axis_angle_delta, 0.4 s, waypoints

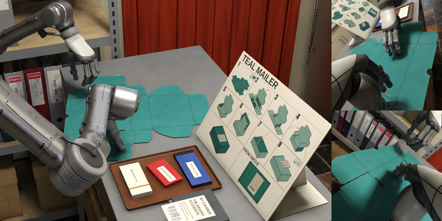R 536 -84 860, 2 5 -100, 18 98 5, 104, tips 6 -40 114, 25 142 112, 9 136 116, -12 143 108. L 561 164 941, -8 6 -100, -38 92 9, 27, tips 15 -29 134, 25 -73 135, 6 -73 135, -11 -74 131. Base. Camera -72 -1319 1864, 46 70 -55, 83 -55 0

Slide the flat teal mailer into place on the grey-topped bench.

right position: -0.2 0.1 0.0; rotation: 1.00 0.06 0.01 1.3; thumb: 0.0 0.1 0.2; index: 0.0 0.0 0.0; middle: -0.3 0.6 -0.3; ring: 0.0 -0.1 0.0
left position: 10.7 2.7 0.1; rotation: 0.19 0.06 0.98 24.3; gripper: 2.8; thumb: 0.0 0.1 0.0; index: 0.0 0.0 0.0; middle: 0.0 0.0 0.0; ring: 0.0 0.0 0.0
base: 0.0 0.0 0.0
